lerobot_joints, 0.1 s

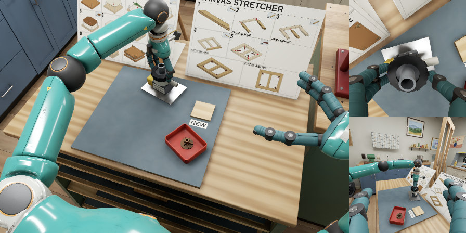R joints 69 47 38 123 107 -90 86, 411 -206 371, 37 93 -8, 93 -36 12, 126, tips 0 -75 146, 12 74 147, -12 74 147. L joints 119 47 -74 53 -86 99 -89, 656 186 106, 1 3 -100, -53 -84 -3, 66, tips 0 43 145, 12 -40 147, -12 -39 146. Torso joints 390. Base. Camera 16 -164 808, 54 26 -80, 38 -92 -5
{"right_j1.pos": 69.4, "right_j2.pos": 47.1, "right_j3.pos": 38.2, "right_j4.pos": 122.5, "right_j5.pos": 106.7, "right_j6.pos": -90.4, "right_j7.pos": 85.6, "right_grip.pos": 100, "right_thumb_x.pos": 0.0, "right_thumb_y.pos": -74.9, "right_thumb_z.pos": 145.6, "right_index_x.pos": 11.5, "right_index_y.pos": 73.6, "right_index_z.pos": 146.7, "right_middle_x.pos": -11.5, "right_middle_y.pos": 73.6, "right_middle_z.pos": 146.7, "left_j1.pos": 119.4, "left_j2.pos": 46.8, "left_j3.pos": -74.0, "left_j4.pos": 53.4, "left_j5.pos": -86.0, "left_j6.pos": 99.1, "left_j7.pos": -89.0, "left_grip.pos": 52, "left_thumb_x.pos": 0.0, "left_thumb_y.pos": 43.5, "left_thumb_z.pos": 145.3, "left_index_x.pos": 11.5, "left_index_y.pos": -40.1, "left_index_z.pos": 146.5, "left_middle_x.pos": -11.5, "left_middle_y.pos": -38.6, "left_middle_z.pos": 146.4, "t1.pos": 390.2, "forward.pos": 0.0, "left.pos": 0.0, "turn_left.pos": 0.0}

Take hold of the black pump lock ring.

{"right_j1.pos": 69.4, "right_j2.pos": 47.0, "right_j3.pos": 38.2, "right_j4.pos": 122.5, "right_j5.pos": 106.7, "right_j6.pos": -90.4, "right_j7.pos": 85.5, "right_grip.pos": 100, "right_thumb_x.pos": 0.0, "right_thumb_y.pos": -74.9, "right_thumb_z.pos": 145.6, "right_index_x.pos": 11.5, "right_index_y.pos": 73.6, "right_index_z.pos": 146.7, "right_middle_x.pos": -11.5, "right_middle_y.pos": 73.6, "right_middle_z.pos": 146.8, "left_j1.pos": 118.9, "left_j2.pos": 47.1, "left_j3.pos": -73.2, "left_j4.pos": 54.2, "left_j5.pos": -86.5, "left_j6.pos": 98.6, "left_j7.pos": -115.4, "left_grip.pos": 41, "left_thumb_x.pos": 0.0, "left_thumb_y.pos": 25.8, "left_thumb_z.pos": 143.0, "left_index_x.pos": 11.5, "left_index_y.pos": -26.2, "left_index_z.pos": 144.7, "left_middle_x.pos": -11.5, "left_middle_y.pos": -26.6, "left_middle_z.pos": 144.8, "t1.pos": 390.2, "forward.pos": 0.0, "left.pos": -0.2, "turn_left.pos": 0.0}
